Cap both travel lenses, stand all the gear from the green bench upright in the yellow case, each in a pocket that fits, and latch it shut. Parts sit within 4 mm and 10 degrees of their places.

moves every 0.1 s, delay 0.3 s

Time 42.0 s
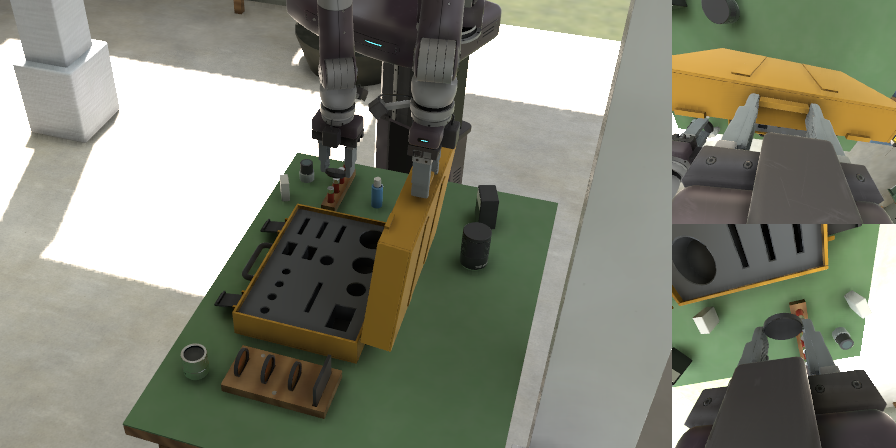C539 R500762611499600501407499536044e495640637 L536718542499600501468500405060e547612589

hold
hold
L500499501500500500510
L500499501500500500509
hold
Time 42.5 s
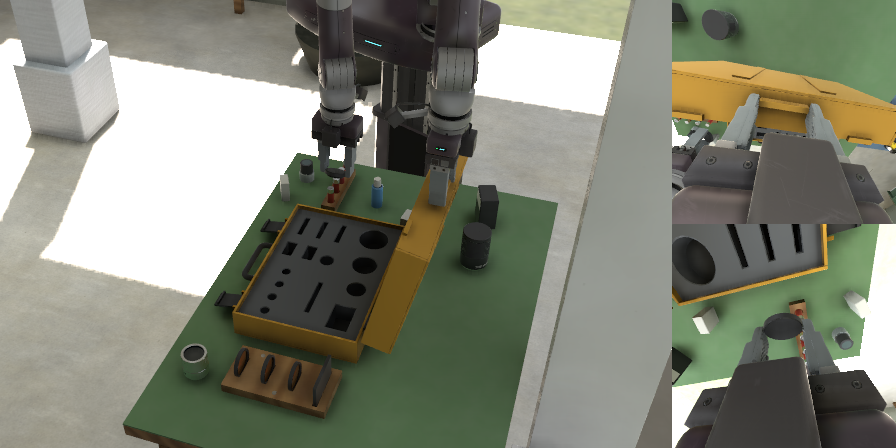C539 R500762611500600501407499537044e495640637 L543720540500600501468500405060e549613587

hold
L499497503
L496492504
L493486505
L492480504500503500500
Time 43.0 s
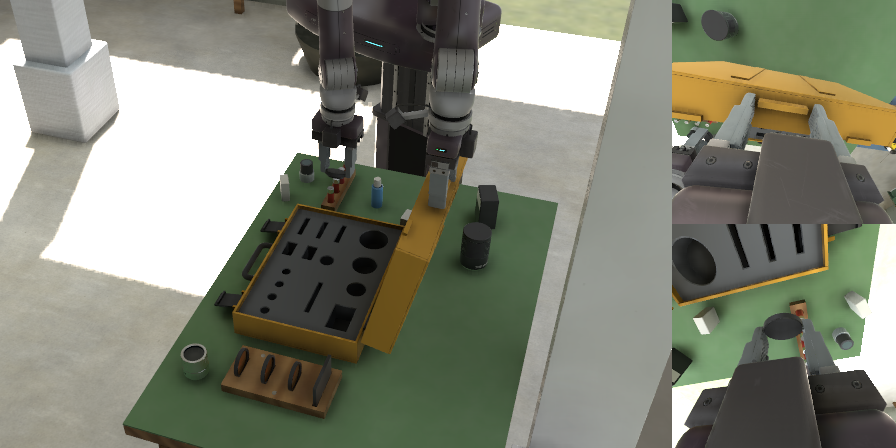C539 R500762611499600501407499536044e495640637 L544720539500600501468501405069e549613587

L493476502500507500500
L496474501500512500500
L499473502500515500500
L501477503500514500500
L501483503500510500500
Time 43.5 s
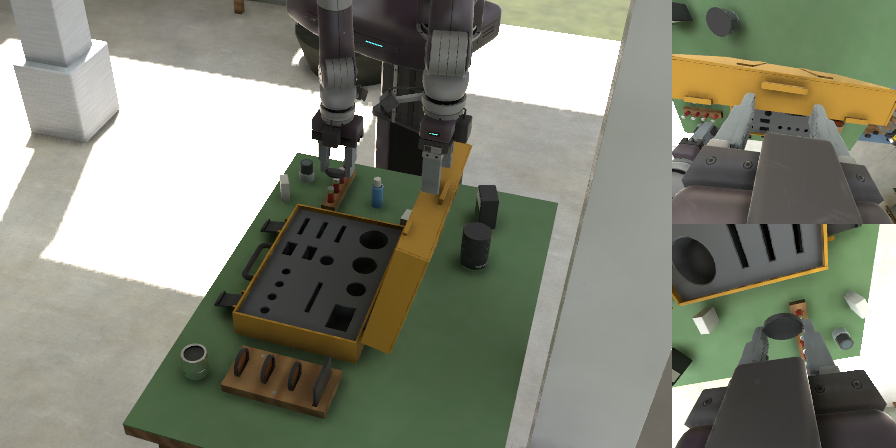C539 R500762611499600501407499537044e495640637 L541712540500600500463500407069e548609592

L501491503500505500500
hold
hold
hold
B500499502
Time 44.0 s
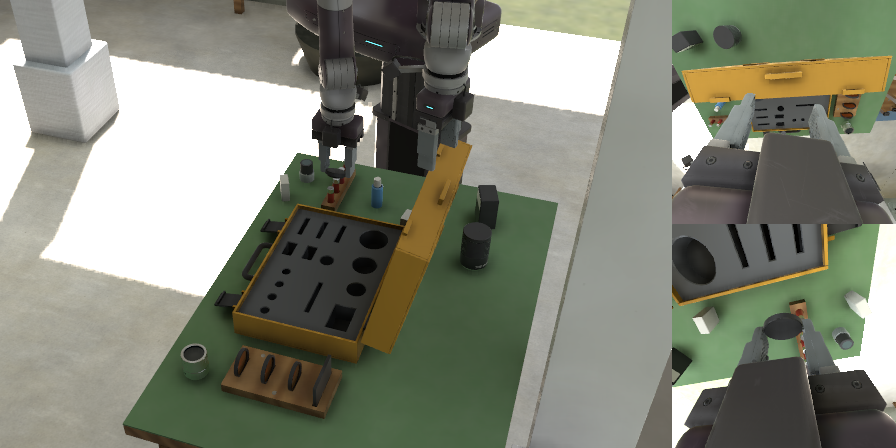C539 R500762611499600501407499537044e495640637 L541702541500600500445500417069e549605597

B500496508
B501492516
B502488524
B502483533
B502479541
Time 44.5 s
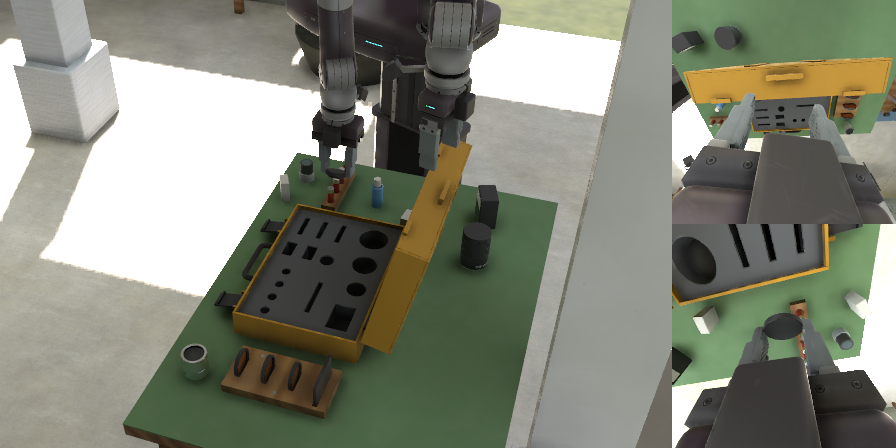C539 R500762611499600501407499536044e495640637 L542703541500600501445500416069e549605597

B503476548
B504473555
L500499501 B505470561
B505467567
B506465572
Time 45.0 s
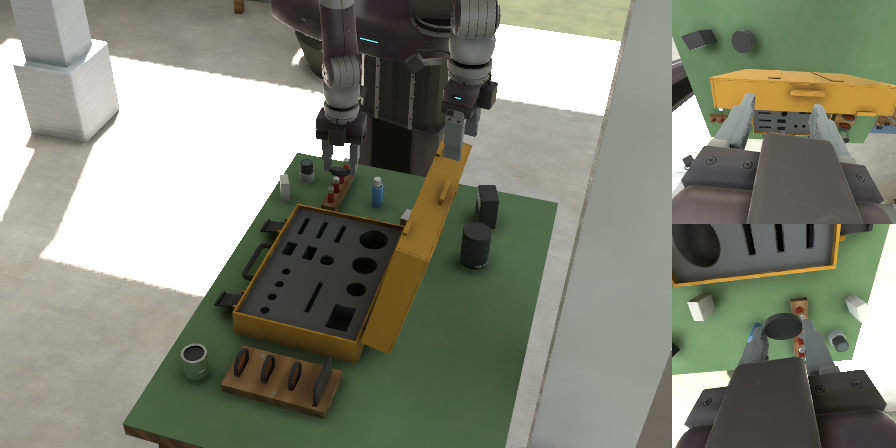C539 R502762613499600501403499523044e494640638 L552702549500600500457500410069e552605606

B506463575
B507461578
B507460580
B507459582
B506460581
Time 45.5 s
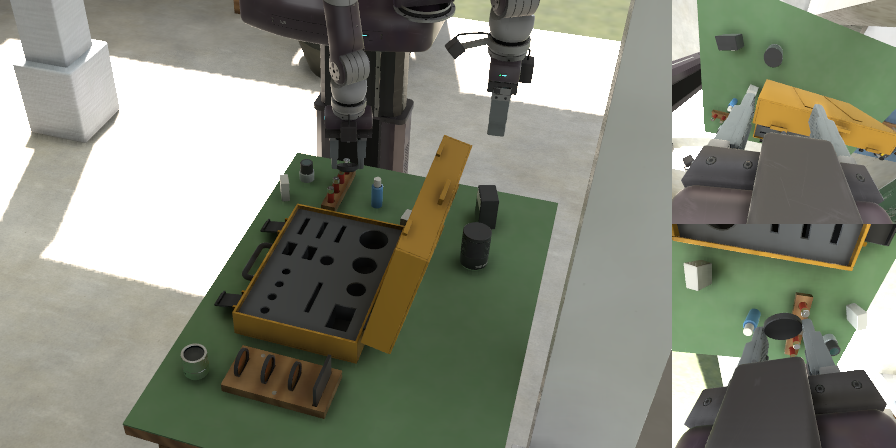C539 R505762617499600501400499500044e491640639 L569702566499600500479500402069e556605623

B507460581
B507461580
B506462577
B506464574
B506465571
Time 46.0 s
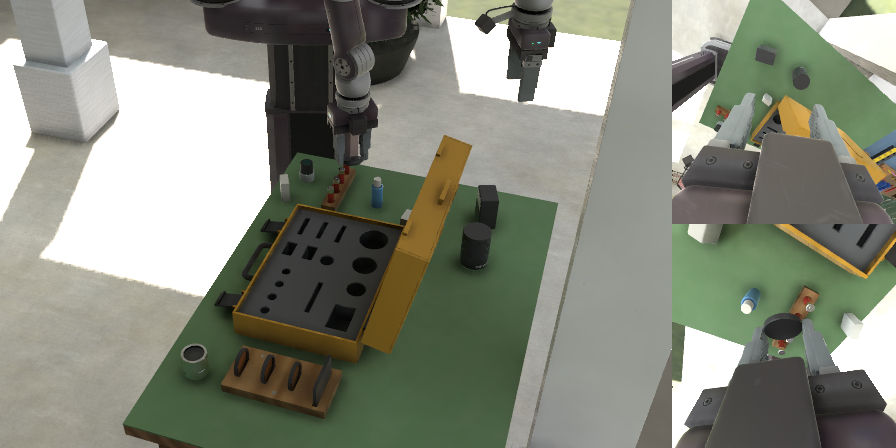C539 R507762622499600501405499470044e487640639 L583702593499600500510500400069e554605644

B505468565
B504470560
B504473553
B503477547
B503481539
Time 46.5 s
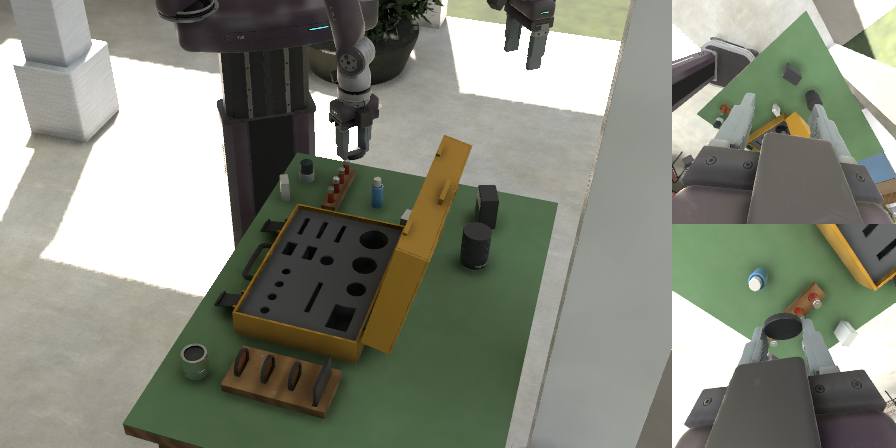C539 R507762628499600500419499442044e484640638 L589702624499600500539500408069e547605661

B502485531
B501489523
B501493515
hold
hold
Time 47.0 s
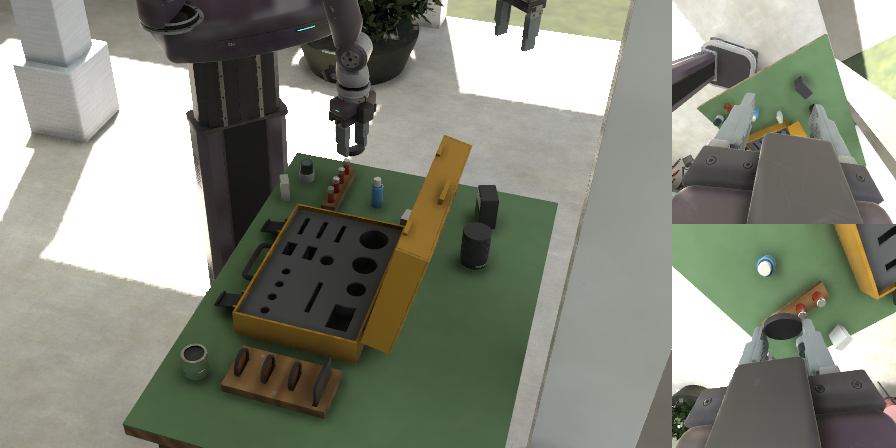C539 R507762631499600500429499429044e482640637 L588702640500600500554500416069e540605670

hold
hold
hold
hold
R492500490501495501500 L494501498500507500463
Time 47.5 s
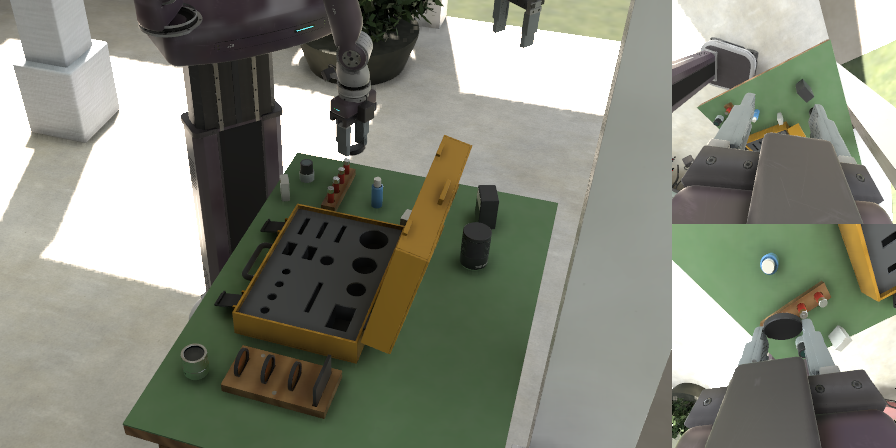C539 R507762632499600500431499427044e482640637 L588703643499600500557500417069e539605672

R485500479503489502500 L490505495500515500500
R477501466504483504500 L485510489500522500500
R472502456503479505500 L480514485500528500500
R467502448503476507500 L475518482500534500500
R465501444502474508500 L472522479500537500500
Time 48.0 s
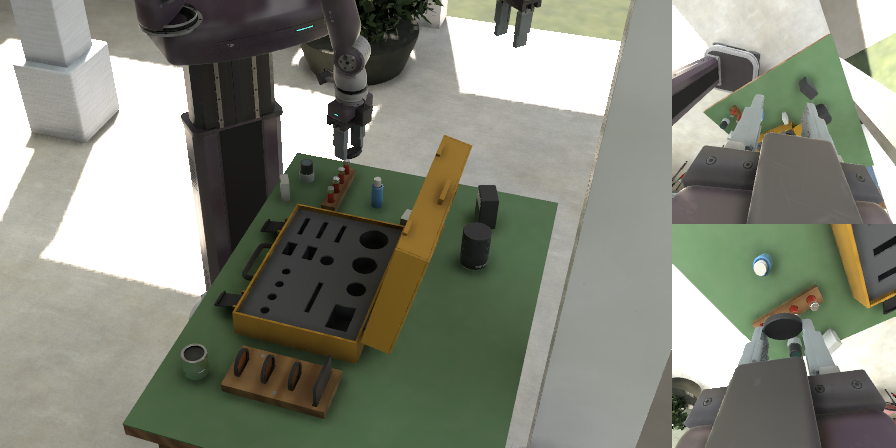C539 R504762627497600502437500422044e481640633 L586704642499600500547500412034e539605671

R465501442501473508500 L470526477499537500500
R465502442500472508500 L469528477499537500500
R466501440499471508500 L469530476499537500500
R466501439498471508500 L469533474500538500500
R466501438497470507500 L468537473500538500500
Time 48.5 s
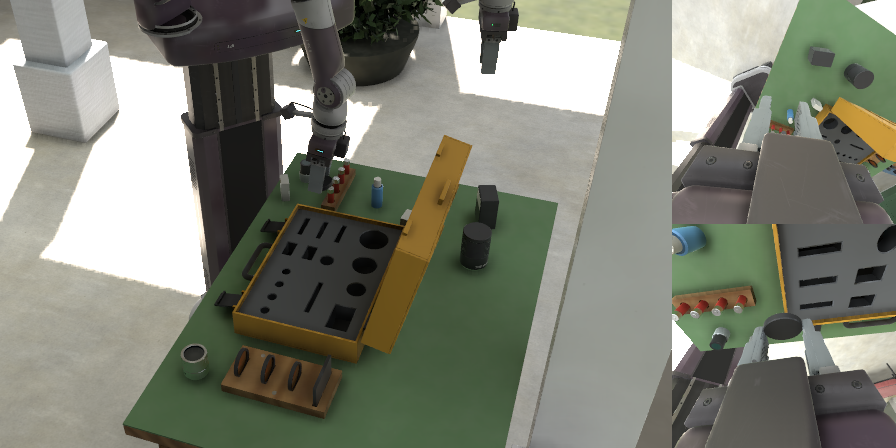C539 R487763600484599505478502402044e473643613 L573715632499600500486500401032e537608663

R467502438497468506500 L469539474499537500500
R468503439496468506500 L470540475499537500500
R468503439496468505500 L471542476499538500500
R468505440496469504500 L473544477499538500500
R469506440495471503500 L475545478499537500500
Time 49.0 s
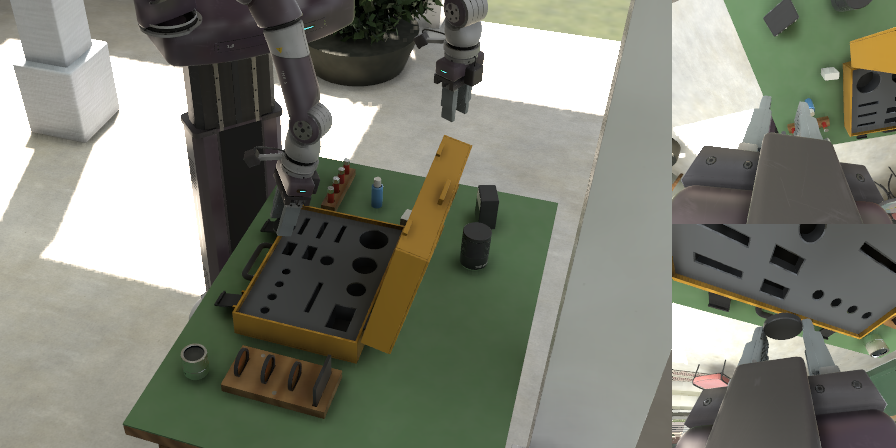C539 R471765570473596494527502404044e463649597 L559733619500600501429500429032e535618647

R470506440495474503500 L477545479499537501500
R469507440496476502500 L479544481499536501500
R469508442496479501500 L482538485499531500500
R470508444497481501500 L485532487498526500500
R473507451497485501500 L488525490498520500500
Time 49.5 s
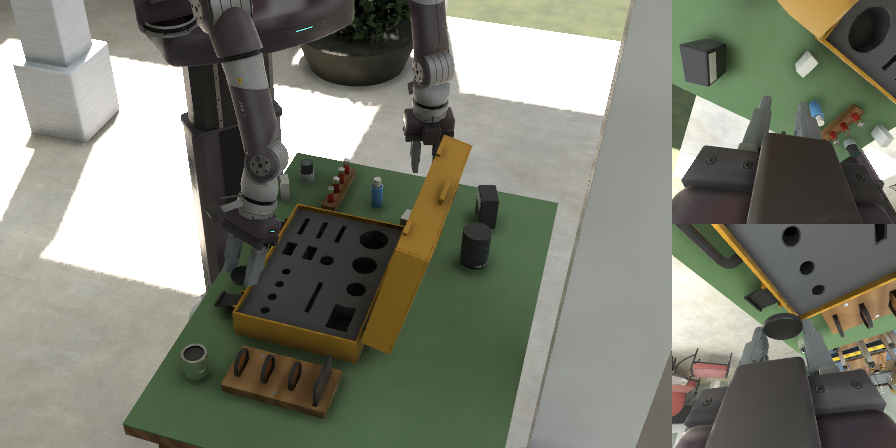C539 R454768538475593474575501433044e449656584 L544757606500600501400500493032e531638630

R478506459497489500500 L492517494499514500500
R484504469497493500500 L496509498500507500500
R490503480498496500500
R495500490498498500500 L501499501499500500500
hold
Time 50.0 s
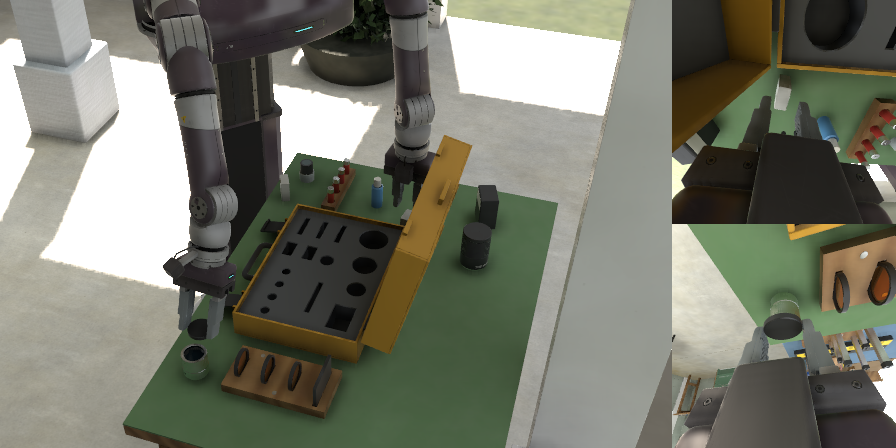C539 R437774507485592464593501464044e434670575 L535776598499600501410499544032e526654623

hold
hold
hold
hold
R501499501 L501499502
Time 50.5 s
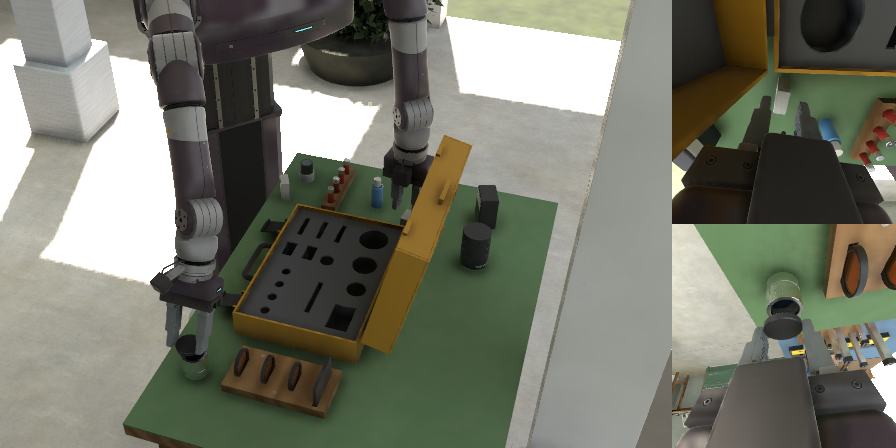C539 R434775501486591461594500467044e431676574 L535776598499600500411499546032e526654622

R502498502 L502499503
hold
hold
hold
R502504503 L500509501
R503509503 L501518501
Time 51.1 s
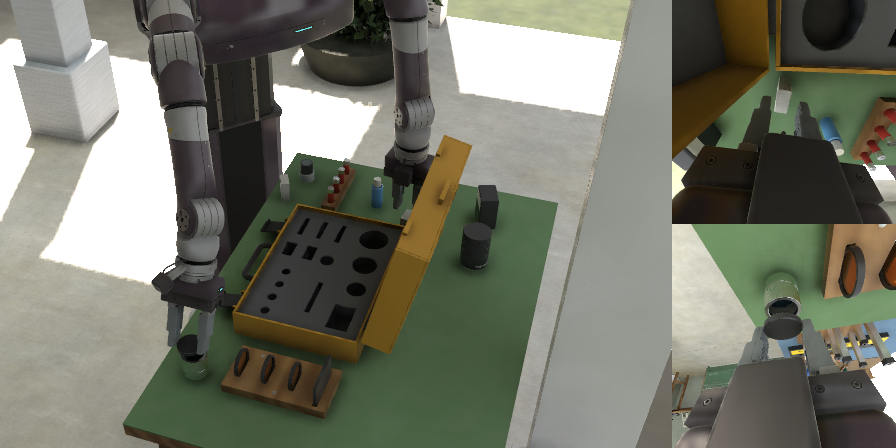C539 R435775501486591461594500467044e431676574 L536776598499600500411499546032e527654623

R503509503499499501500 L501519501
R502505502 L501514501500500499500
R500503502 L500507502
hold
R499501502
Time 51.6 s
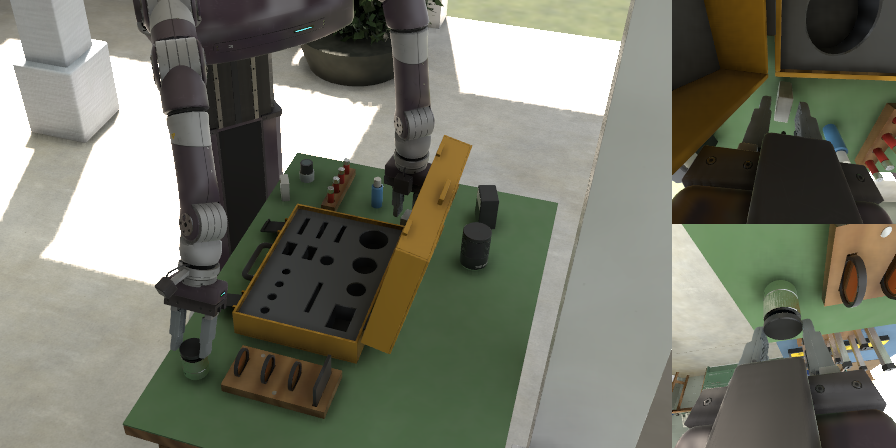C539 R435778501486591461595501467044e432679575 L536781598499600500411499546032e527660622

hold
hold
R500500502500500500511
hold
R500499502
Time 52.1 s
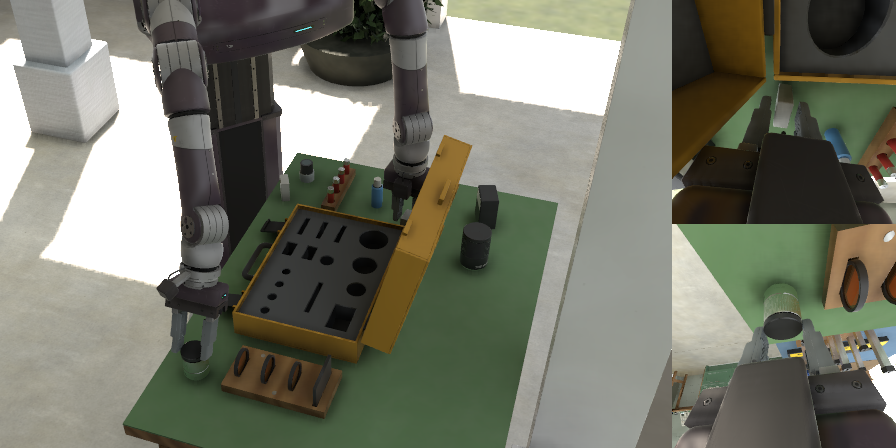C539 R436779501486591460595501468044e432680575 L536784598500600501411500546032e527662622

hold
R499494501
R499488499
R499487499
hold
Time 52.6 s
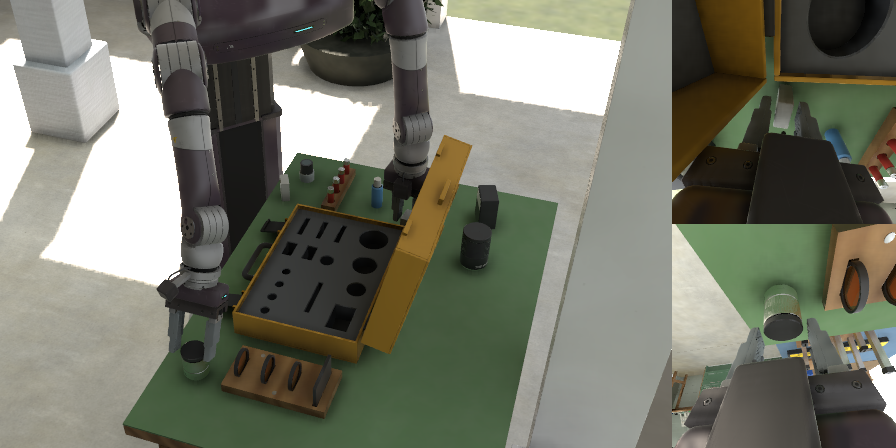C539 R436780501486591460595501468055e432680575 L536784598500600501411500546032e527662622

hold
hold
R500498502500500500461
hold
hold
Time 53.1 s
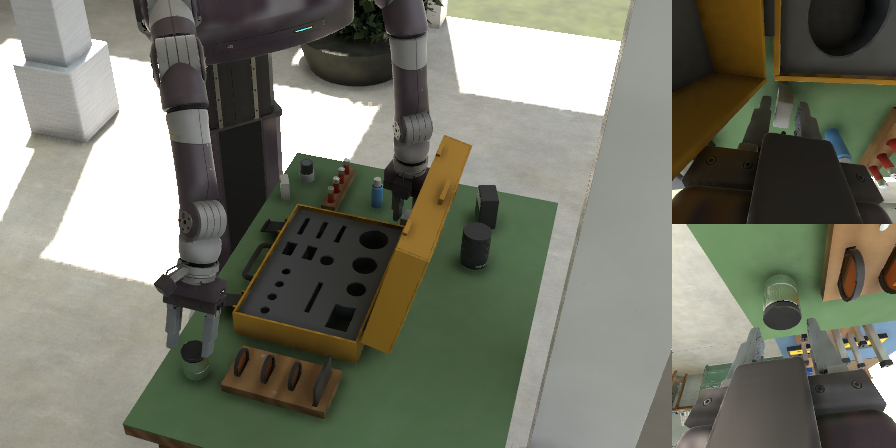C539 R435776500486591460595501468055e432677574 L536784598500600500411500546032e527662622

hold
R500500501
R500503501500501500500
R500506501
R500507501 L500500501
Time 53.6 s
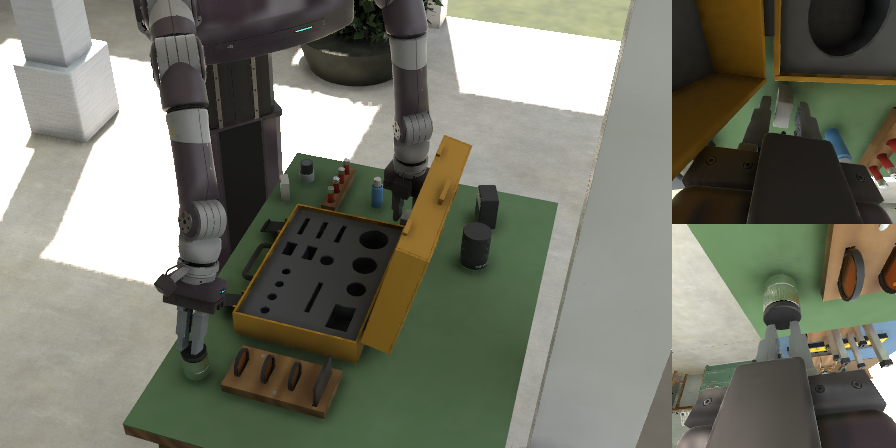C539 R435776500486591461595501468016e432677574 L536784598500600500411500546032e527662622

R499509501
R499512500
R499513500
R499513500
R499509501
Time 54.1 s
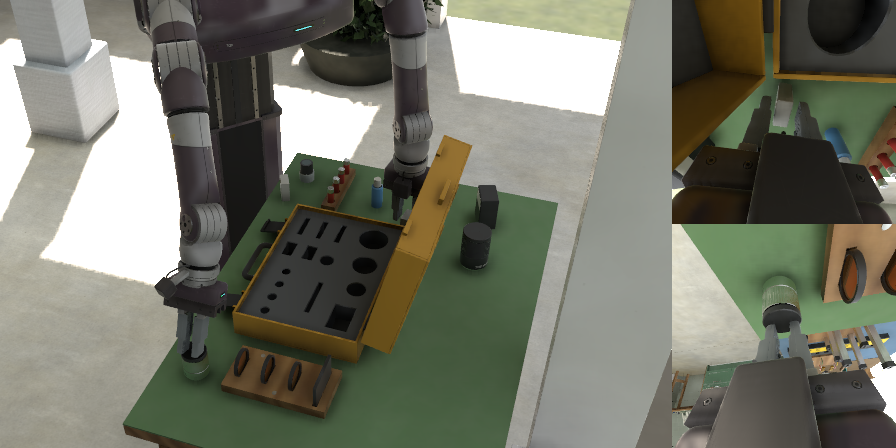C539 R435777500486591460594501467016e432681575 L536784599500600500411500546032e527662621

R499502502
R500495502
R500489502
R500487503
R499491505
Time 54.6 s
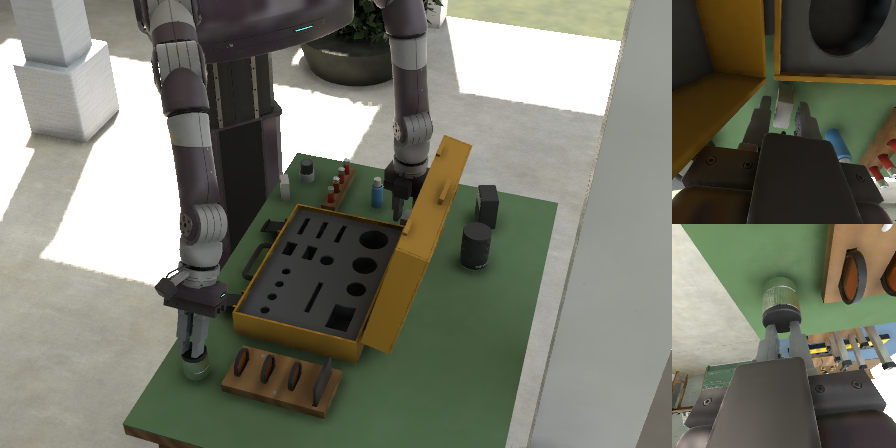C539 R435777500486591461594501467016e432681575 L536785598500600501411500546032e527663621

hold
hold
hold
hold
L500499501500500500480
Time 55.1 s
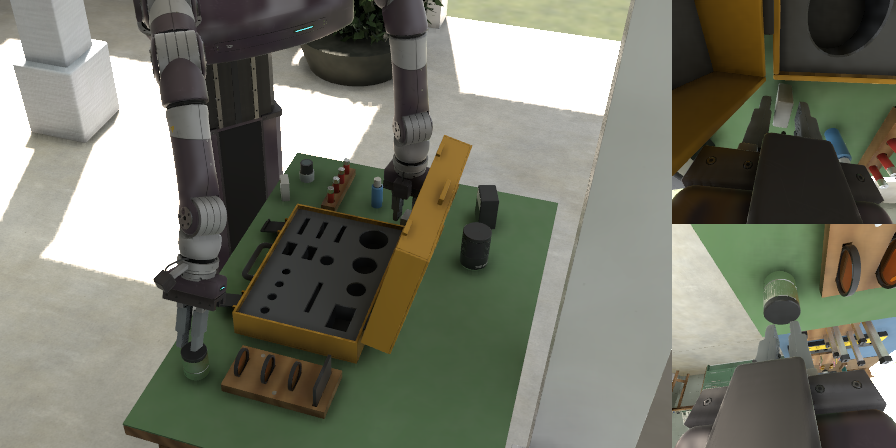C539 R435774500486591461594501467016e432675574 L536784598500600500411500546032e527662622

hold
hold
hold
L500498501500500500493
L498491502500500500504
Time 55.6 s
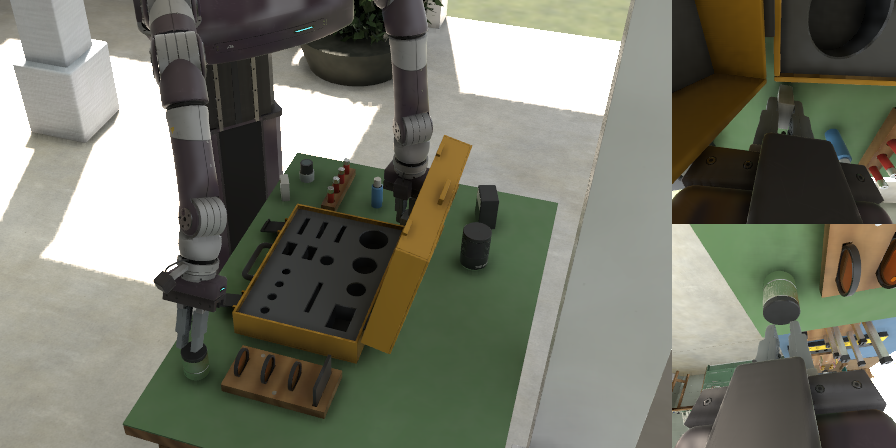C539 R435774500486591461594501467016e432676574 L536785598500600501411500546017e527662621

L495482504
L487473506
L479466505
L473464499500499501500
L469467492501498501500
L466473482501497501500
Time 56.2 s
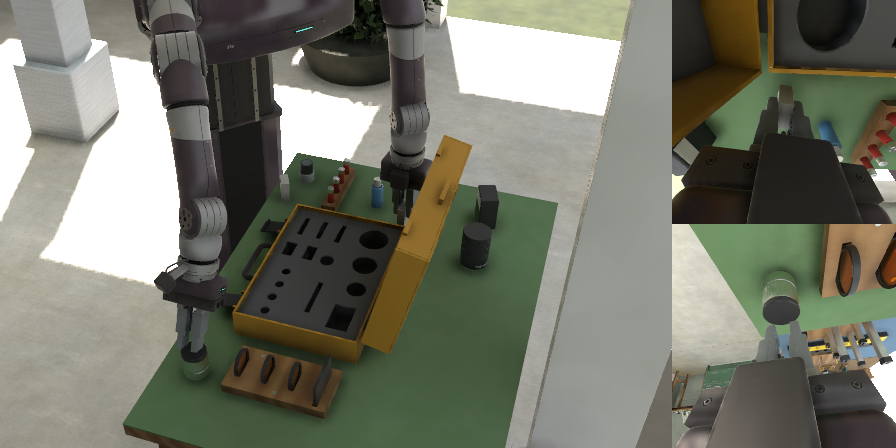C539 R435774500486591461594501467016e432676574 L533778599500600500411500546017e525655622

L464481474500496500500
L459491468500495500500
L456500466500494501500
L455507466499495501500
L456512469499496501500
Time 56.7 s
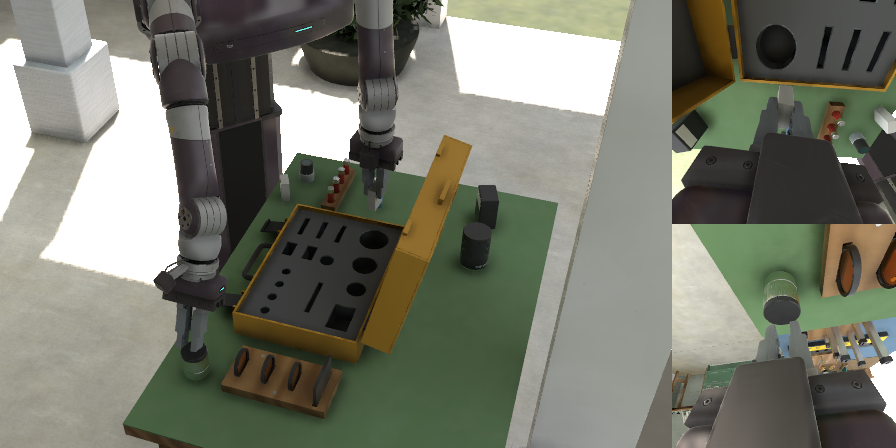C539 R435774500486591461594501467016e432676574 L516762592501600501409500542017e511642622

L461513476499497501500
L468512481499498501500
L476510486499498501500
L484507490
L492503495
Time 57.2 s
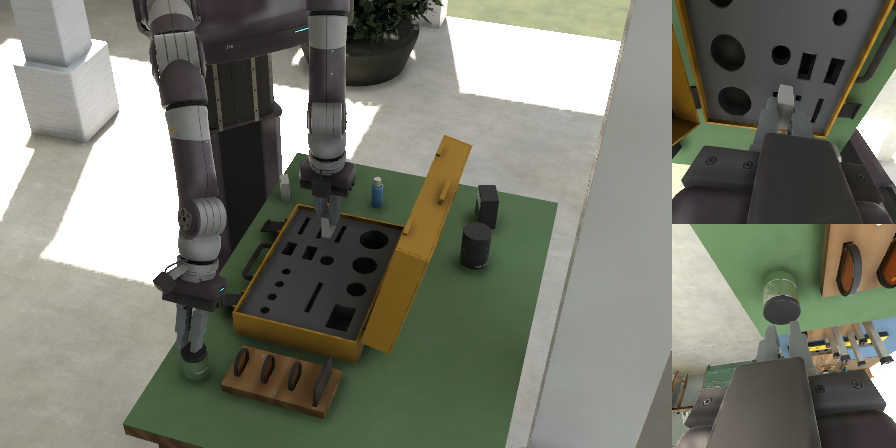C539 R435774500486591461594501467016e432676574 L493766575500600501406500534017e495654617

hold
L500499501
L500499502
L500500502
L501504501
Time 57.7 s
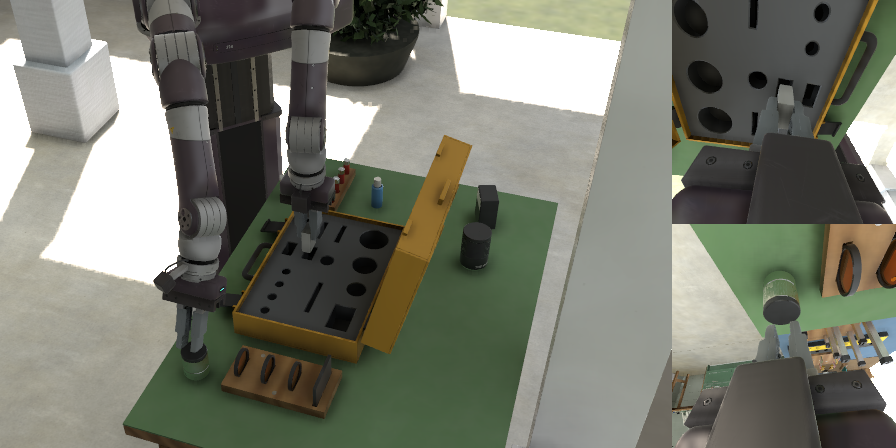C539 R435774500486591461594501467016e432676574 L485770570500600501405499532017e490661616

L501509501499500499500
L501510501
L501510501
L500514502
L500519502
L500514501
